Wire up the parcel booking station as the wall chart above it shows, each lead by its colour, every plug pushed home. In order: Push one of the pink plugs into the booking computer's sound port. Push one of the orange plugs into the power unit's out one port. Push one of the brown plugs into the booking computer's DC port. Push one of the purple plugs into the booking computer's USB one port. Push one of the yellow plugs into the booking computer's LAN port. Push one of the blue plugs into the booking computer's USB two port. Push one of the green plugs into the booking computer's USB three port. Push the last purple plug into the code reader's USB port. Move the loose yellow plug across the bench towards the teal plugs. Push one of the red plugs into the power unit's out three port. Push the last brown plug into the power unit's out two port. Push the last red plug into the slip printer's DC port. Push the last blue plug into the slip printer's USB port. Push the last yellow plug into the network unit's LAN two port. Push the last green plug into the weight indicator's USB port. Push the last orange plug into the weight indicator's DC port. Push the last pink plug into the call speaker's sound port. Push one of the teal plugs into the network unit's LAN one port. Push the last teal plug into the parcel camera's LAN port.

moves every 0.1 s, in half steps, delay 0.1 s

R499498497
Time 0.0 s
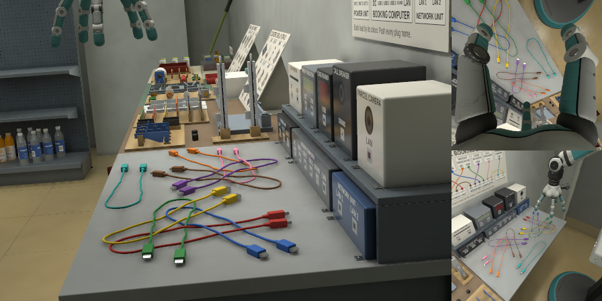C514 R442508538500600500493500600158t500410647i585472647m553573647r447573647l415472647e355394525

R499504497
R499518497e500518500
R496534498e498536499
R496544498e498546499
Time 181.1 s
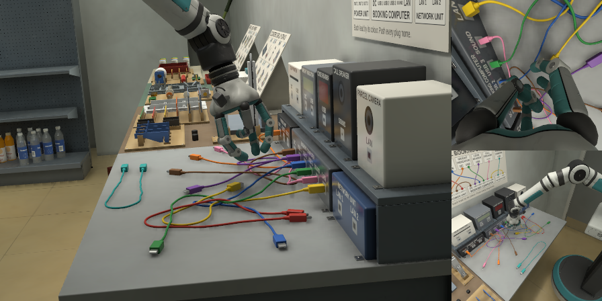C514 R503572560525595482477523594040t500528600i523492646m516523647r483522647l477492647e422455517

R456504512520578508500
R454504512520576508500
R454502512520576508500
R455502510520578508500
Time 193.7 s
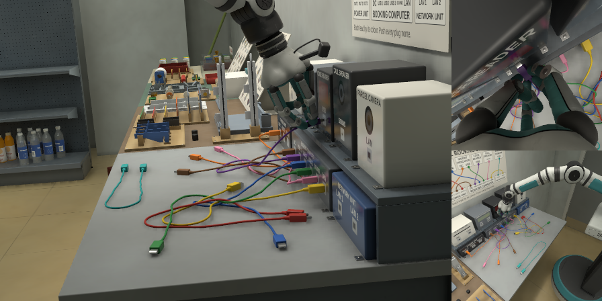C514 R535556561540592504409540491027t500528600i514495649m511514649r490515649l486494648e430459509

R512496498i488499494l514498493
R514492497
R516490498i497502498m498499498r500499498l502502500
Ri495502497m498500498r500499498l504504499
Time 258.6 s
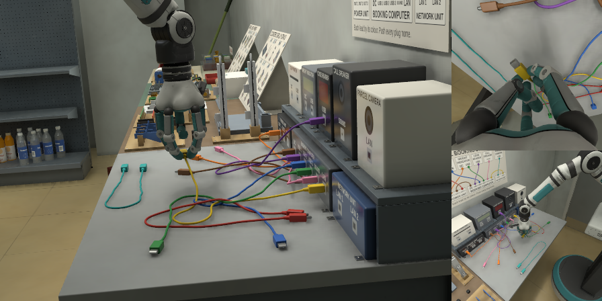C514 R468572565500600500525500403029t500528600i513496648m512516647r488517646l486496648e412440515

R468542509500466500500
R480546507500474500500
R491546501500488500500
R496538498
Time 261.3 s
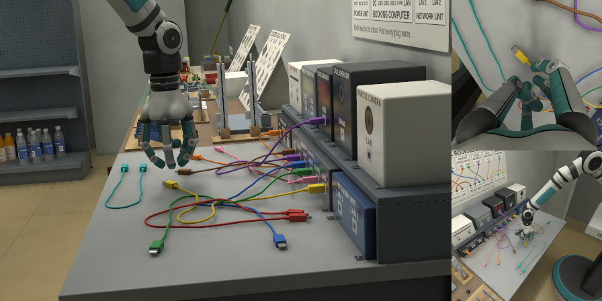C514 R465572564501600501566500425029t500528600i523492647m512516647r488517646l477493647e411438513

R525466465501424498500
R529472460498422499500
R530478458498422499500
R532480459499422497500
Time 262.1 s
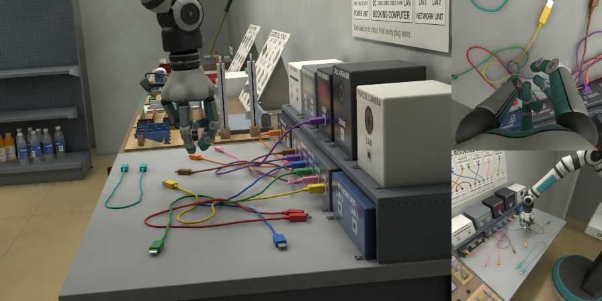C514 R479563548503600502596497528030t500528600i523492647m512516647r488517646l477493647e414433503

R531482456497422497500
R533482457497422497500
R533484457497422497500
R533486457496422498500
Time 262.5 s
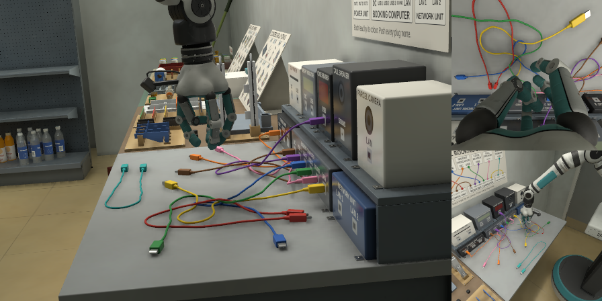C514 R486559539504600502565496576029t500528600i523492647m512516647r488517646l477493647e415431498

R533496457496422498500
R533508457496422498500
R533516457496422500500
R532518459496422500500
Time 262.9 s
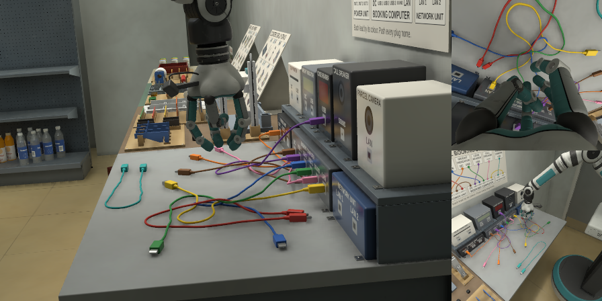C514 R494561530503600501513498599030t500528600i523492647m512516647r488517646l477493647e420434495

R530520458496422500500
R530518458497422501500
R530518458497422501500
R530518458498422499500
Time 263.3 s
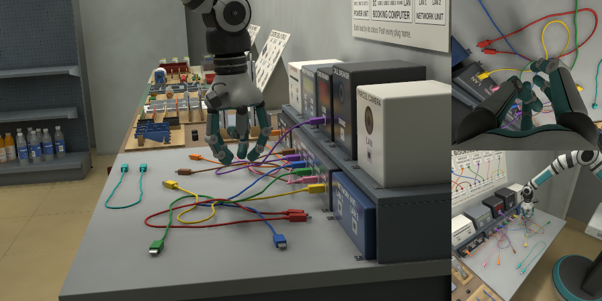C514 R500565522501600500457500590029t500528600i523492647m512516647r488517646l477493647e425439492

R529520460498422499500
R529518460498422499500
R531518461498422499500
R532520459498422499500
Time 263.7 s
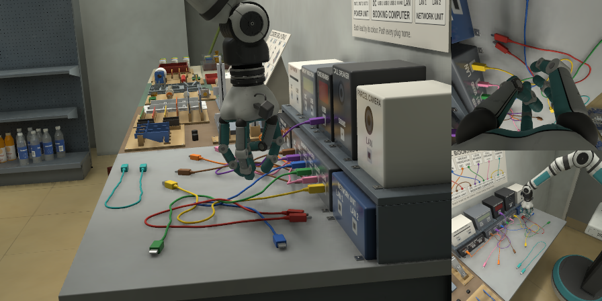C514 R507570513501600500415501552030t500528600i523492647m512516647r488517646l477493647e430444488

R528524462500422500500
R525524465500428500500
R513514479500454500500
R504504491
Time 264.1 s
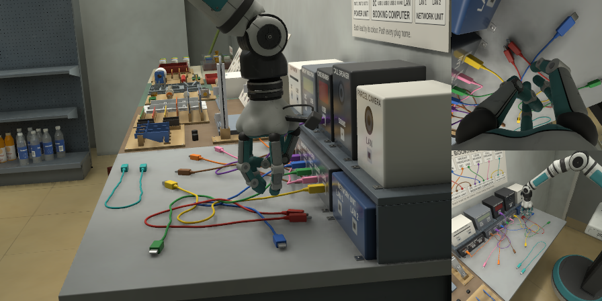C514 R513575507500600500400500506029t500528600i523492647m512516647r488517646l477493647e434449486

hold
hold
Ri498501500l501500500
hold
hold
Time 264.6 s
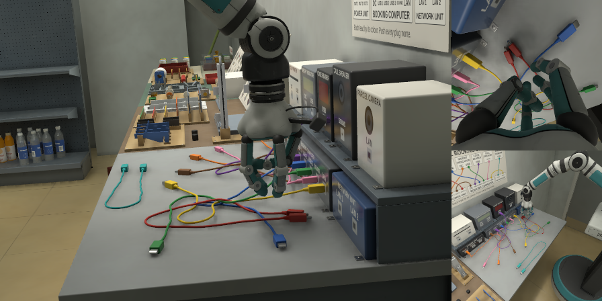C514 R513575507501600500400501506029t500528600i522493647m512516647r488517646l478493647e434449486

Rl501500500
hold
hold
hold
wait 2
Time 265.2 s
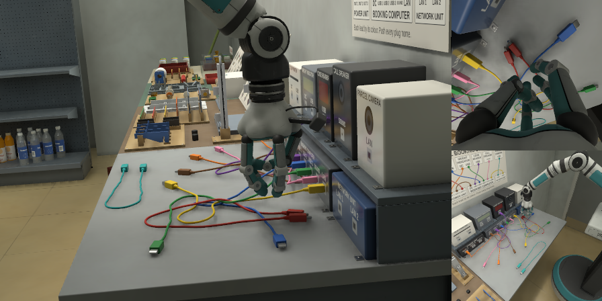C514 R513575507501600500400501506029t500528600i521493647m512516647r488517646l479493647e434449486

R506512496491500507500t500500499
R516528493483500515500
R520536493480500518500
R518534492481500516500
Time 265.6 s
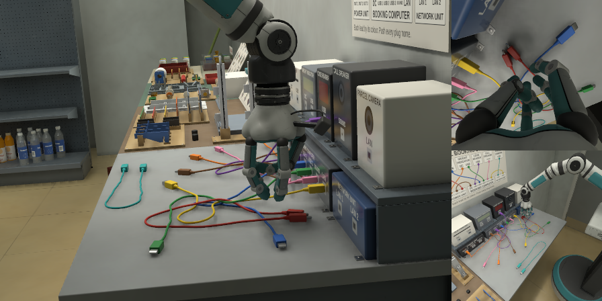C514 R515579506494599492400494506029t500528599i521493647m512516647r488517646l479493647e439460488

R509530493487498510500t500500501
R502528496
R499518497500500500500
R498508499
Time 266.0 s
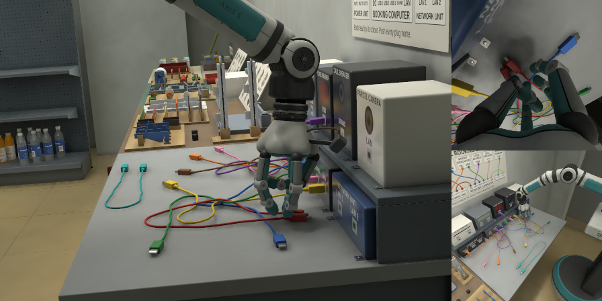C514 R517585505487598485401488506029t500528600i521493647m512516647r488517646l480493646e442470490

R499504493504504495500t500500499l498499500
R496506488508508490500l496498501
R500504483512512486500l493496502
R505502483514512486500l491495503
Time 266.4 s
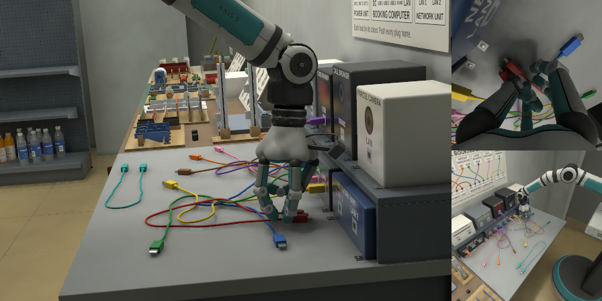C514 R517586504491599489401492509029t500528600i521493647m512516647r488517646l480494645e441465487

R509502484514512486500l492495503
R510502485512512486500l497497502
R507500492l503501501
R501500503503502497500l505503499
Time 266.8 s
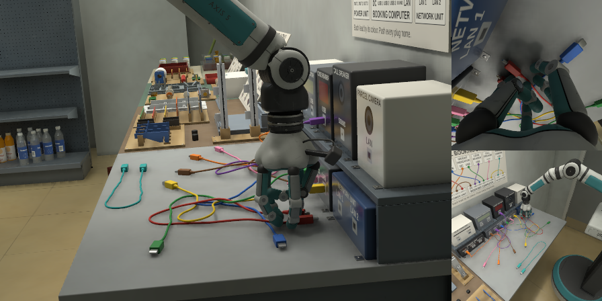C514 R519587501501600499402501518029t500528599i521493647m512516647r488517646l473489649e441461484

R500500506l505503498
Rt500500501l504503498
hold
Rl501501499
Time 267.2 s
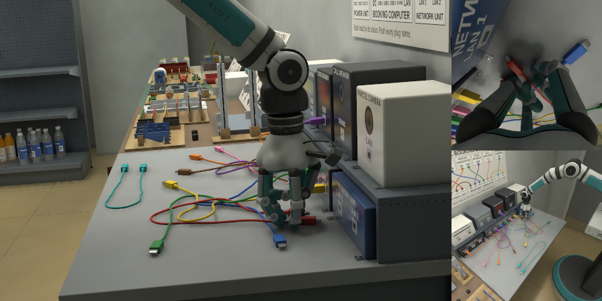C514 R520588502501600499402501518029t500528600i521493647m512516647r489517646l478493647e441462484

hold
hold
hold
hold
Rt500500499
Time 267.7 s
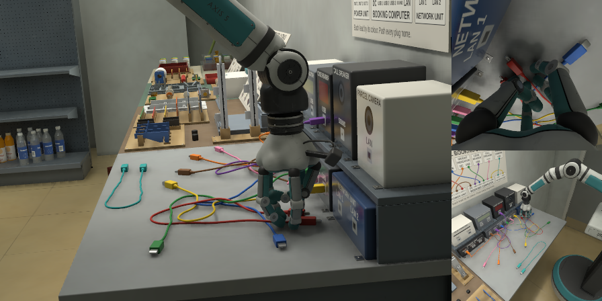C514 R520588502501600499402501518029t500528600i521493647m512516647r489517646l479493646e441462484

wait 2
R498496504500502500500
R501496507500504500500
R509498504
R516498498
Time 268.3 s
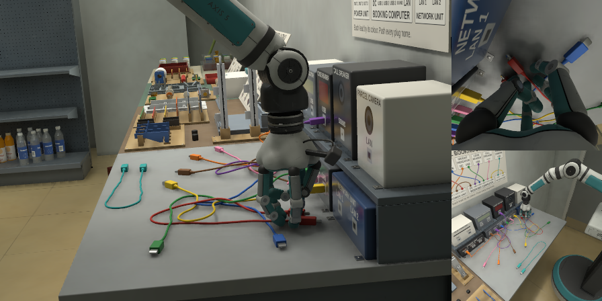C514 R520587503501600499402501519029t500528599i521493647m512516647r488516646l479493646e441463485

R516500493
R513498494l499499501
hold
hold
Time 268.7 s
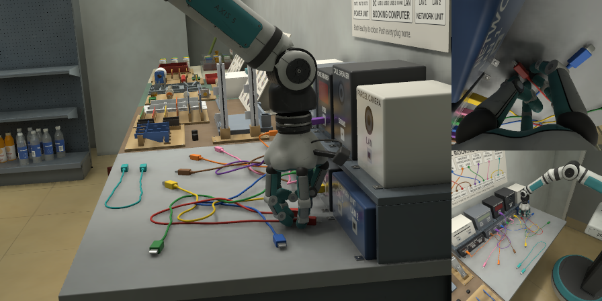C514 R524588503501600499402501520029t500528600i521493647m512516647r488516646l479493647e442465484

hold
hold
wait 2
Ri494502500l506502500
hold
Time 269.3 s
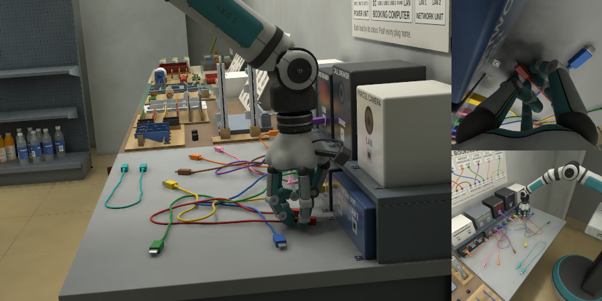C514 R524588503501600499402501520029t500528599i520494647m512516647r488516646l479493647e442465484

Ri494502500
Ri494502500l506502500
Ri494502500l506502500
Ri495501499
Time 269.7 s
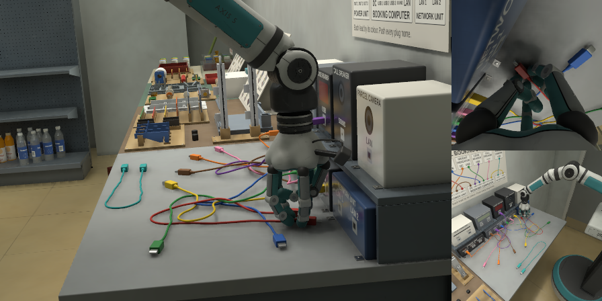C514 R524588503501600499402501520029t500528600i513496648m512516647r488516646l486495648e442465484

Ri495501498l506502498
Ri492502497l508503498
Ri490502496l508503497
Ri489501495l510503496
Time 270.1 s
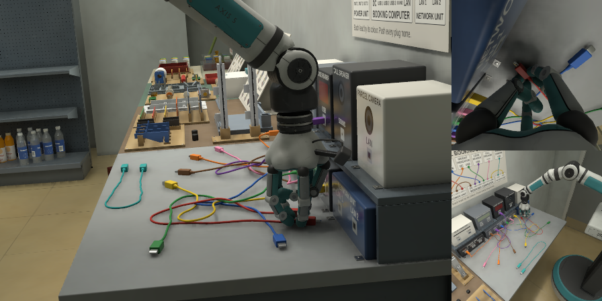C514 R524587503501600499402501520029t500528599i512497648m512516647r488516646l487497649e442465484

Ri487501493l512502493
Ri488500494l512501494
hold
hold
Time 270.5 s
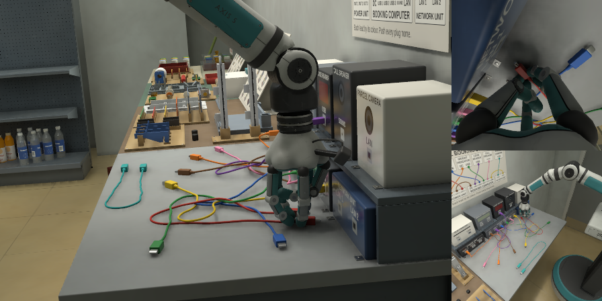C514 R524587503501600499402501520029t500528600i512497648m512516647r488516646l488497649e442465484

hold
hold
R496474500
R491446505
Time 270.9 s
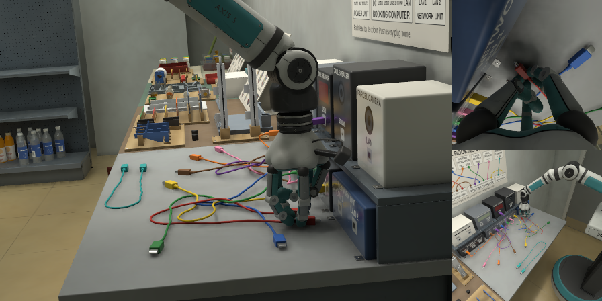C514 R523586503501600499402501520029t500528599i512497648m512516647r488516646l488497649e441464484

R471422525500498494500
R445418545500494489500
R422426564500490485500
R411442576499486482500
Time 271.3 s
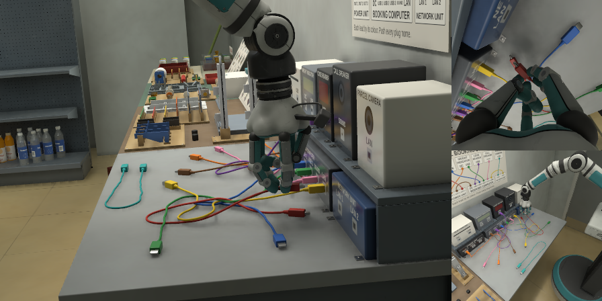C514 R513570512508600500402508516029t500528600i512497648m512516647r488516646l487497649e431445488

R404452582499486482500
R404456582499486482500
R402464581499486480500
R402474583499486480500
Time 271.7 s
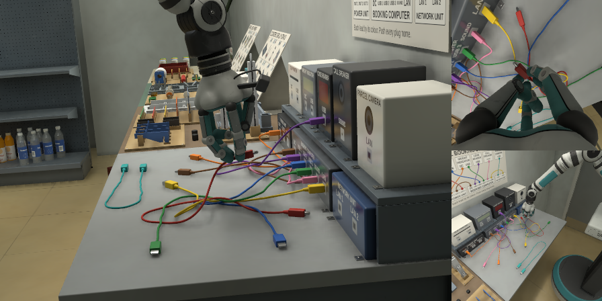C514 R494561529523597500403523505029t500528599i512497648m512516647r488516646l487497649e414429495

R399492584499486480500
R401508585499488482500
R402518583499488482500
R412520574500488483500
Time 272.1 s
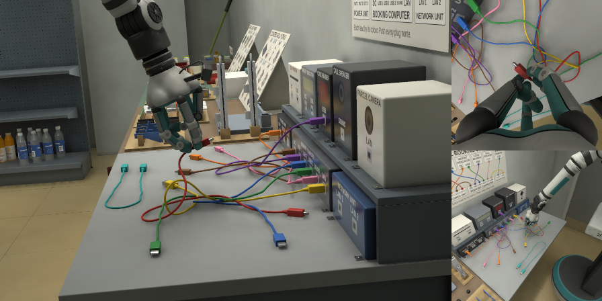C514 R473562548536593502407537495029t500528600i512497648m512516647r488516646l487497649e402424504

R445512545502492490500
R481504514
R499498497
hold
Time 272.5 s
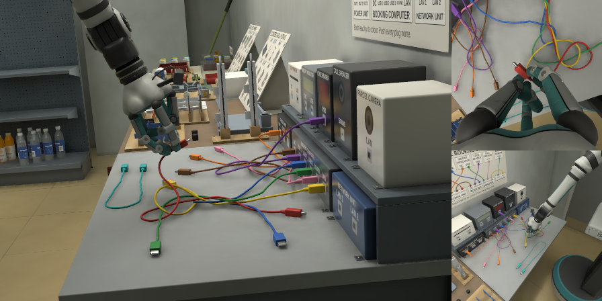C514 R466564554541591503409541492029t500528599i512497648m512516647r488516646l487497649e399424507

hold
B500502500
B502509500
B505521500
